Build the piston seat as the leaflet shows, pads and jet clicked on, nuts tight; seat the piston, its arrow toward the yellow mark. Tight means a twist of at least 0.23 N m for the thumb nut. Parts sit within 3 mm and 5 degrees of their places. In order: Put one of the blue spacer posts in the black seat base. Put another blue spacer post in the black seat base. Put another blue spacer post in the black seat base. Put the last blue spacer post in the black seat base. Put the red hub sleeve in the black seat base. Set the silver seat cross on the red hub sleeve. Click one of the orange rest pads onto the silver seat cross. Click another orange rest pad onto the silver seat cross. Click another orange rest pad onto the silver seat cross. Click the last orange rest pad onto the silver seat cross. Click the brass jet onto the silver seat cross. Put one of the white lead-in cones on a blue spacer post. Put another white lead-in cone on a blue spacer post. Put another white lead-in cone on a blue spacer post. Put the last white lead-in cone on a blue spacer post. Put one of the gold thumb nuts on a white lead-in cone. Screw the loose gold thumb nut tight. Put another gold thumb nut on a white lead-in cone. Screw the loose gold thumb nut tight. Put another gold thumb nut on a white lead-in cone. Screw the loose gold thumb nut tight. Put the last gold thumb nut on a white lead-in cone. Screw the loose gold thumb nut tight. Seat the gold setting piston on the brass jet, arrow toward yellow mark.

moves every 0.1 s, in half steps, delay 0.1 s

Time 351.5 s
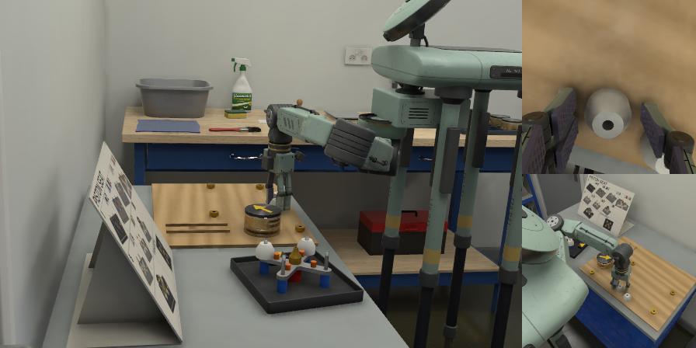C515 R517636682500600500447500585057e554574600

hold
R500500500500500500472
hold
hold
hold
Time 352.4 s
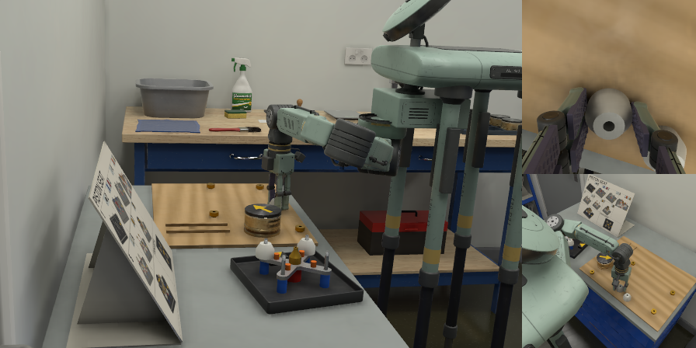C515 R517636682500600500447500585038e554575600

R500480500
R500456500
R500426497
R501410494e517462507
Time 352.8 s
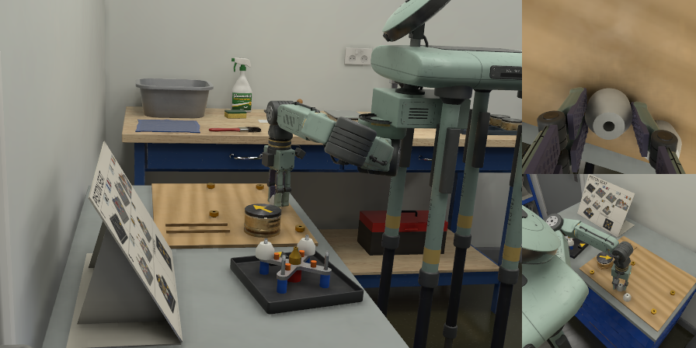C515 R517632682500600500447500584038e555573600

R500410476
R499426454
R497452421
R496476399e578530468
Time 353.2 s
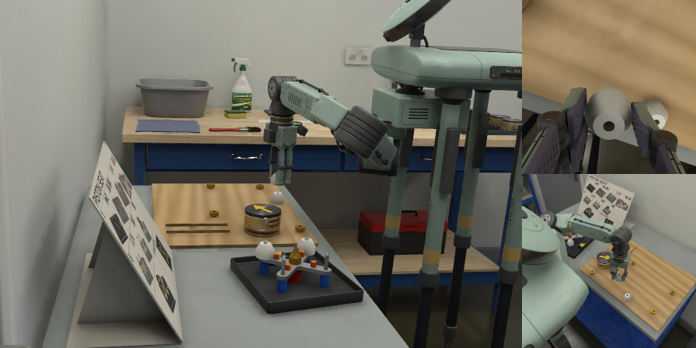C515 R517615678500600500447499585038e561568599

R498490388e600514474
R497494384e609490487
R497496381e605488495
R498496385e584504496
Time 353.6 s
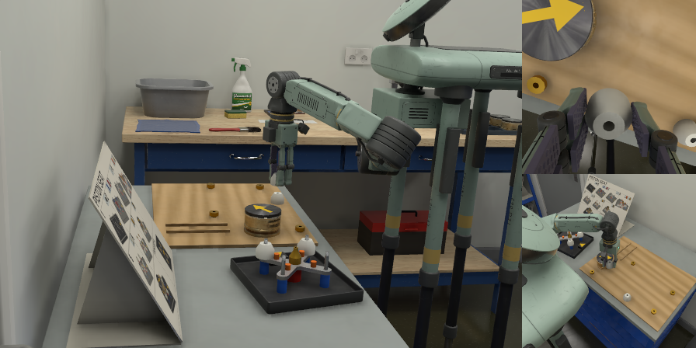C515 R517611656500600501447499585038e580571594

R499496382497502500500e577494504
R497496384e564494506
R497496384e556488509
R497496384498500501500e547488510
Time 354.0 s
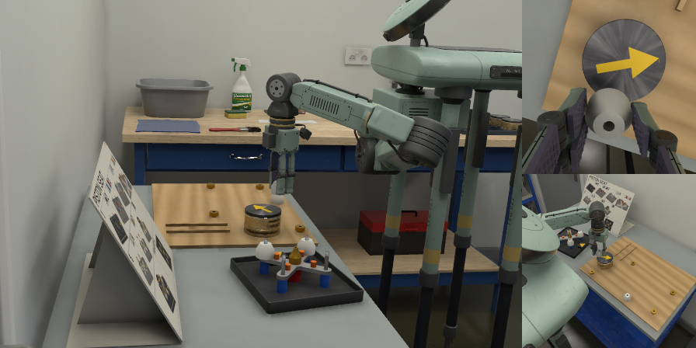C515 R517610632501600501447500585038e596571595

R496494382e535492507
R495496385e520508500
R497496384e508514497
R499496382e502514496
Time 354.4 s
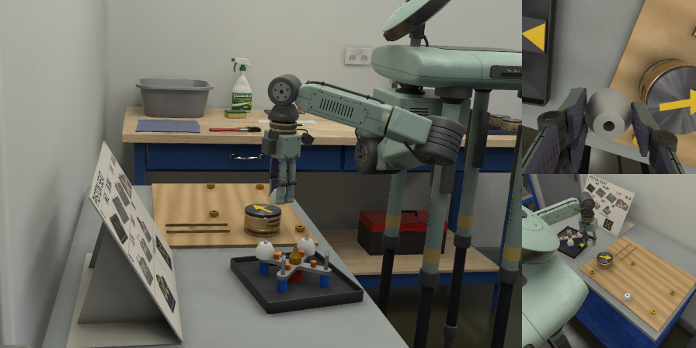C515 R516609609500600501448499585038e603570596

R497496384497502500500e500492503
R495498385e493476507
R496496382e485482503
R495496385498500501500e475498496
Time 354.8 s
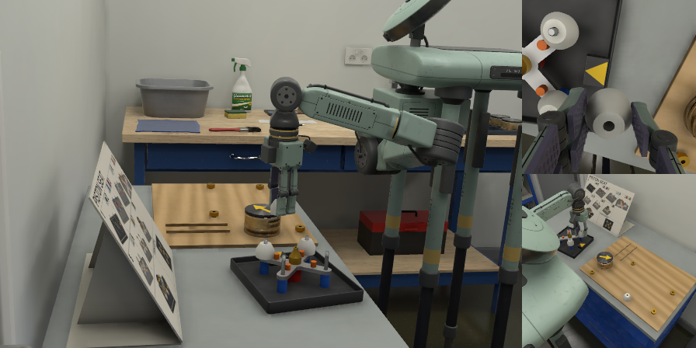C515 R516608583501600501448500586038e602569596

R496496382e468506494
R497498386e458506493
R498496388e452504495
R496496396e448502496
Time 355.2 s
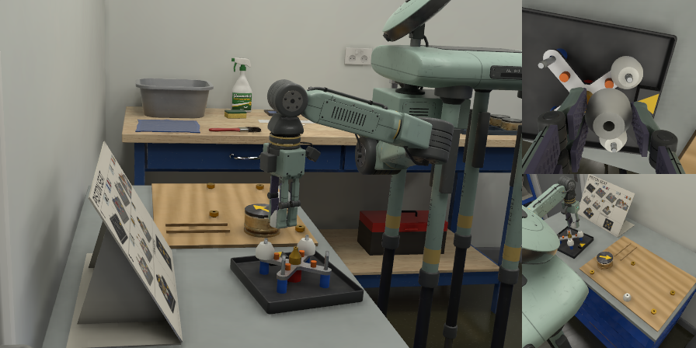C515 R516607559500600502448499586038e593570595

R497498421496502501500e456500497
R497500445
R498500470
hold
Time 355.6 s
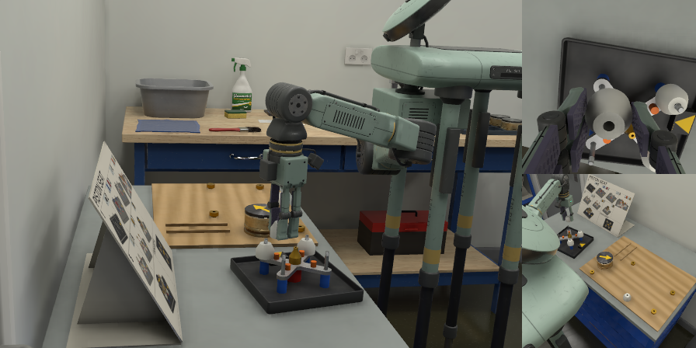C515 R516607545500600501449499586038e587571594

hold
hold
R508520504
R513538508
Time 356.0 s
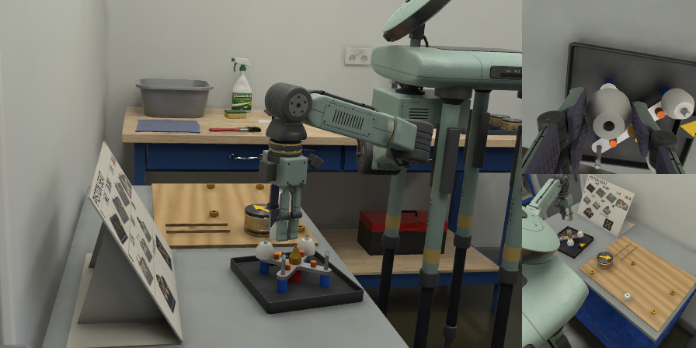C515 R516606544500600500449500586038e587571594

R513548508
R509542506
R505534504
R503524500e506506498
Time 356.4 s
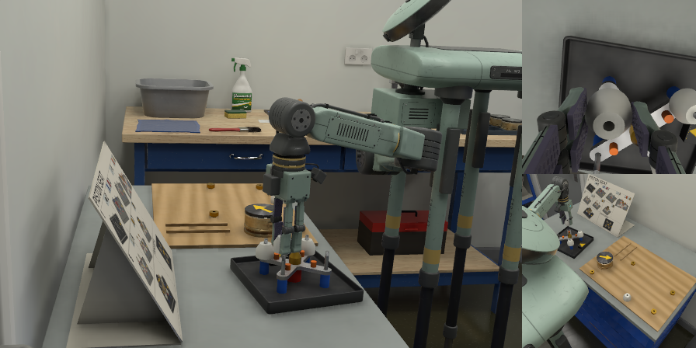C515 R518616545500600500449500586038e592576593

R500512500
hold
hold
hold
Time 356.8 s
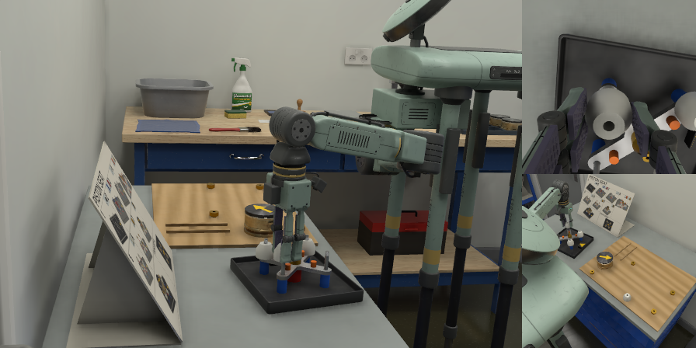C515 R518618545500600500449500586038e593576593

R500516500
R500532500
R500538500
R500534500
R500524500
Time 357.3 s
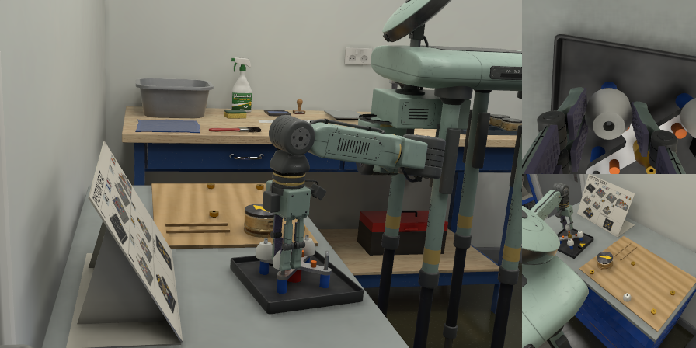C515 R518623545500600500449500586038e593579593

R500514500500500500515
R500506500
hold
hold
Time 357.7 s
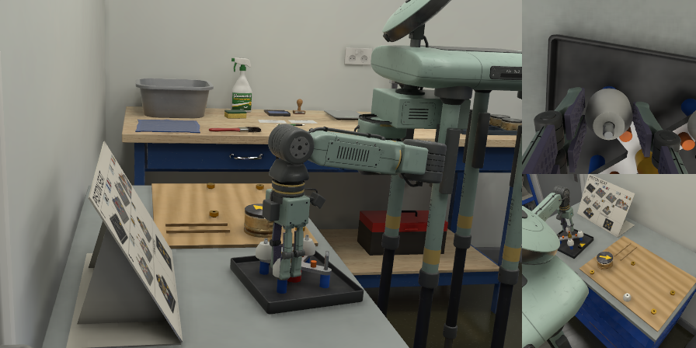C515 R518626545500600500449500586045e594581592

hold
hold
R500480500
R500458500e494474505
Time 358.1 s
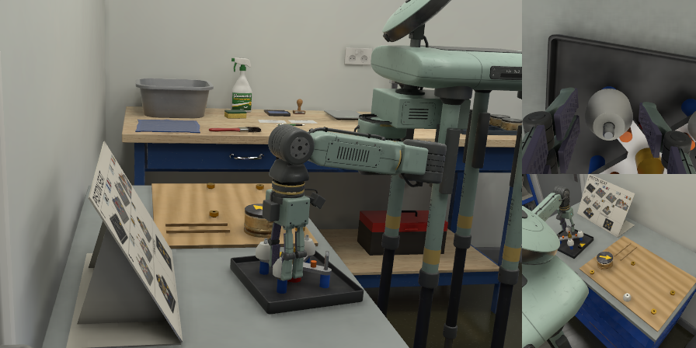C515 R518626545500600500449500586054e594581592

R500430503e489458508
R500418510500500500503e487456509
R500430530500500500503e501468509
R500456554e517476507
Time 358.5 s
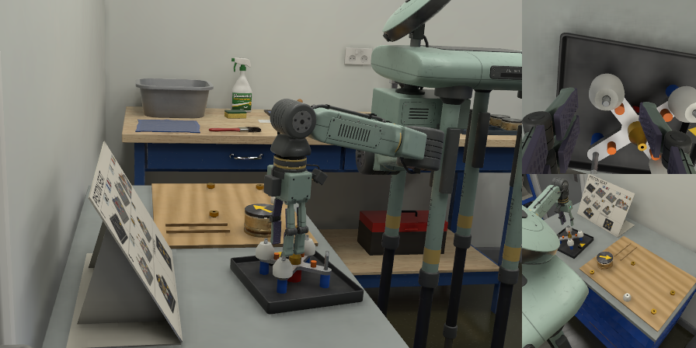C515 R518612547500600500449500586056e592574594

R502482580502502499500e537486507
R502498602502504499500e545492507
R502506615e545496507
R500506616502504499500e537496507
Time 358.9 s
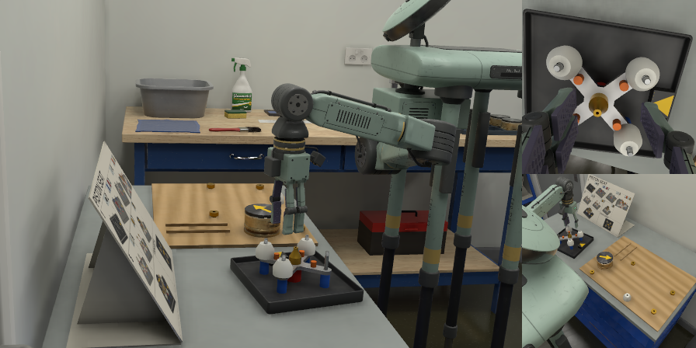C515 R518609564500600499450501587057e599571595

R502504615e529498506
R501506618503504500500e525496507
R502506615503504500500e516494505
R502506615e509490506
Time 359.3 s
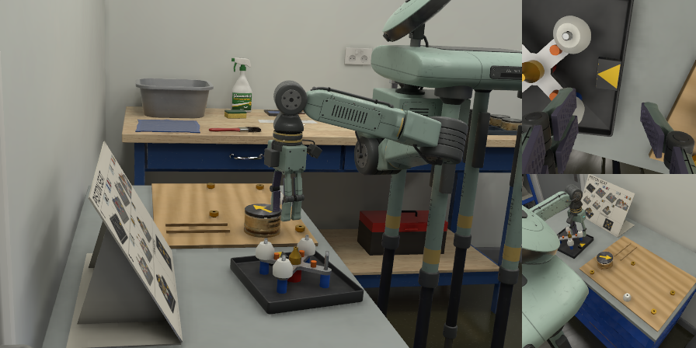C515 R518610590500600499453501588057e606569597

R500504616503504500500e504488505
R500506616e495488504
R500504616503504500500e488486504
R500506616e482482503
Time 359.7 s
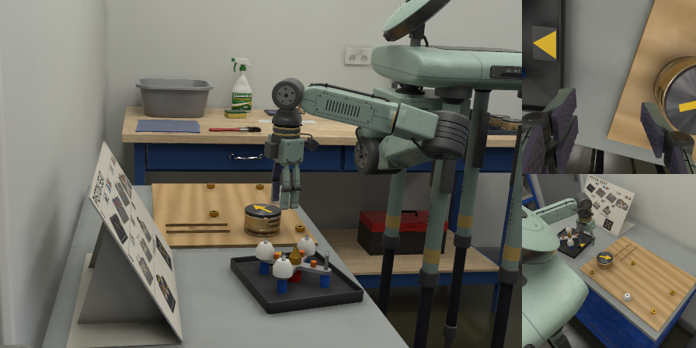C515 R518611611500600499454501589057e606567598

R500504616502504499500e475478503
R500506616e465476503
R500506616503504500500e452496495
R500506616e439506490
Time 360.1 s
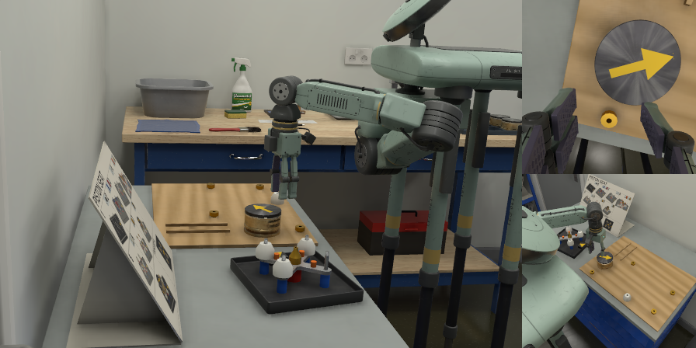C515 R518612637500600499457501590057e599562599

R500506616503504500500e429502495
R500504616e413504496
R500504616502504499500e404502501
R500506616e390506506
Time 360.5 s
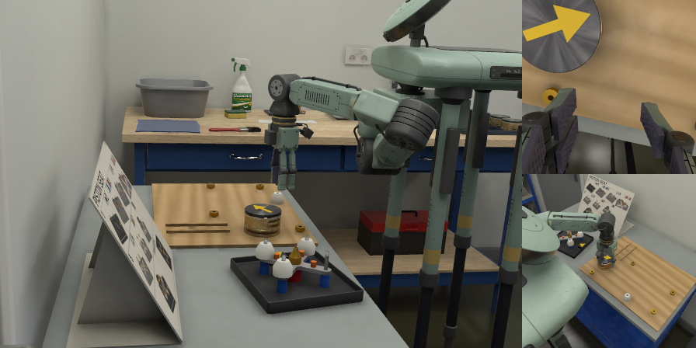C515 R518613660500600499459501591057e582562598

R501506618503504500500e377512515
R502506615503504500500e376510526
R502510615503504500500e373506540
R501518610502504499500e376502551
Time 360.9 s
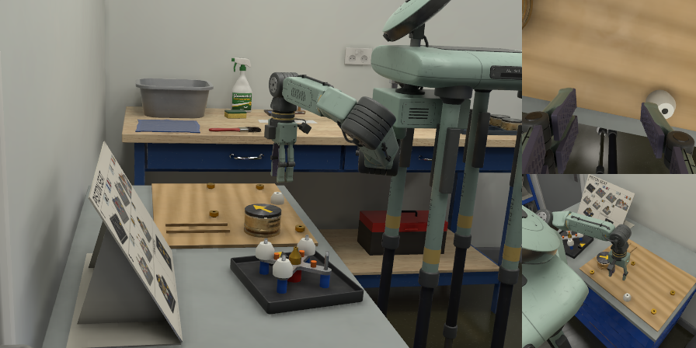C515 R518614681500600499461501592057e564563601

R501540590e395514546
R499558563e415538532
R500560537e445544516
R499546516e474532504
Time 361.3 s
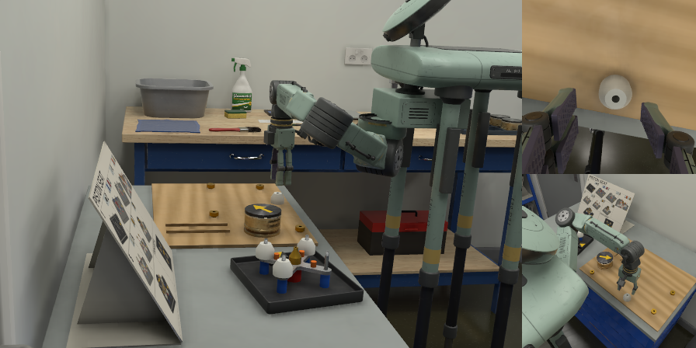C515 R518624698501600499462501593057e539568610

R501526504
R500508500501500502500
hold
hold
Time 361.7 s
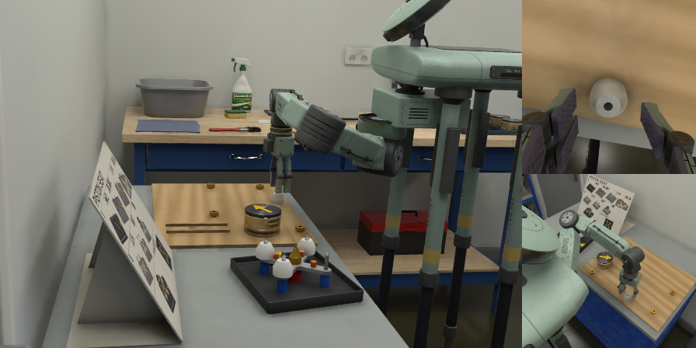C515 R518628698500600500462500593057e538570610

R500520500
R503538500
R503544500
R500534500
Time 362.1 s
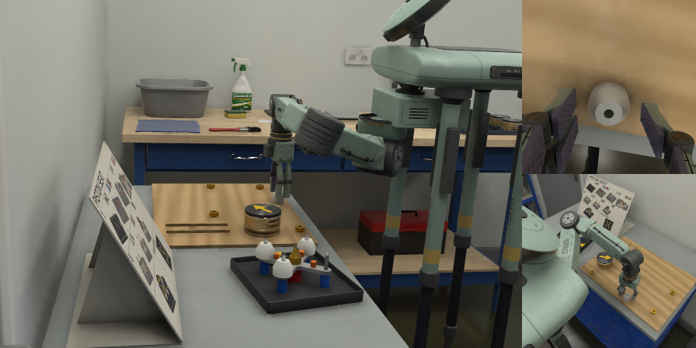C515 R519634698500600500462500593057e537572610

R500520500
R500510500
hold
hold
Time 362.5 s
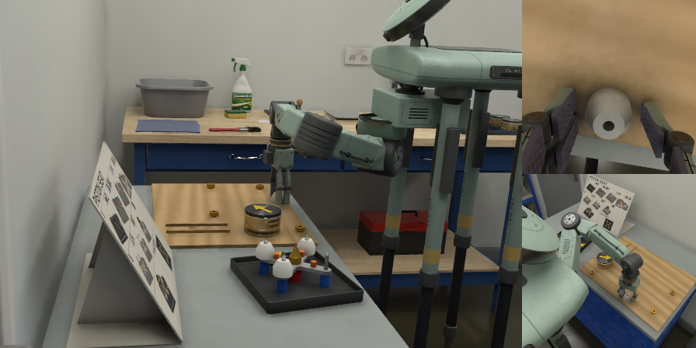C515 R518636698500600500462500593057e536573610

R500500500500500500472
hold
hold
hold
hold
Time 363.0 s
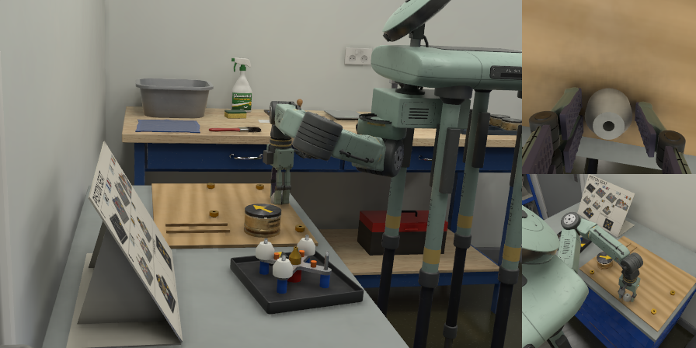C515 R518636698500600500462500593039e536573610

hold
hold
hold
R500480500
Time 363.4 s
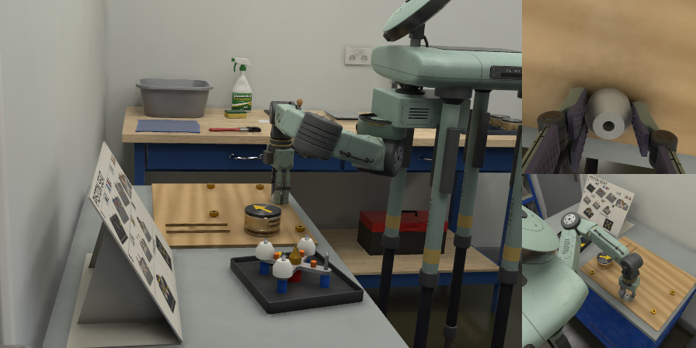C515 R518636698500600500462500593038e536573610

R500458500
R500428500
R501412494e518464501
R502412476
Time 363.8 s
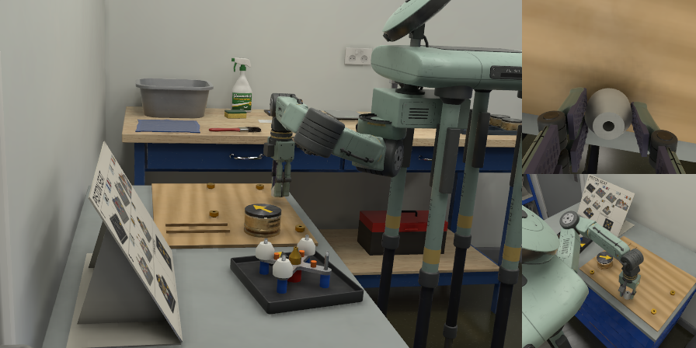C515 R519628698500600500462500593038e538570610

R504424455
R509448427500502500500
R511474406499504498500e585532443
R513490392499504498500e614524442
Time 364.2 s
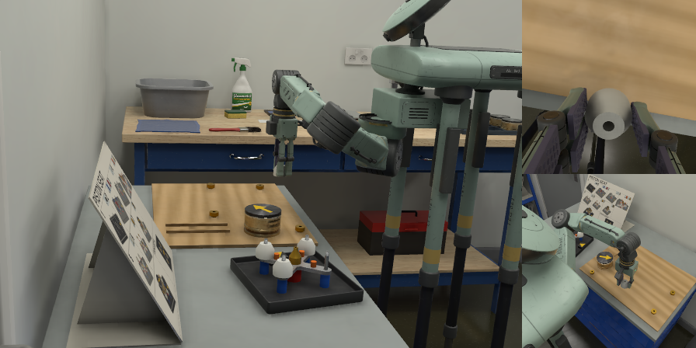C515 R520613690499600501463499593038e547568605

R514494386499504498500e635506451
R515496385e640500465
R515496385497504500500e640496478
R513496389e629494490
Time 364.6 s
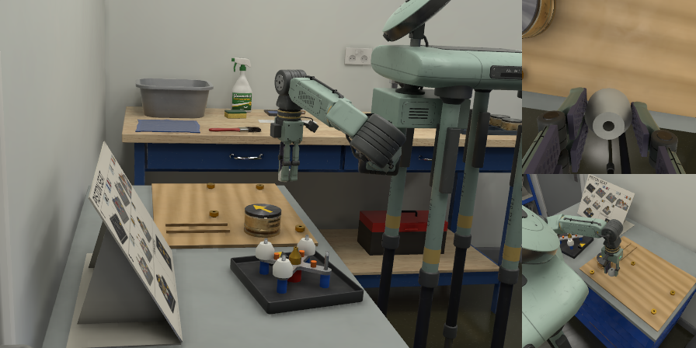C515 R523611665500600501465499594038e579572594

R512496387498504501500e622496501
R514496386e614492511
R514496386500504500500e605486518
R514494386e587486521
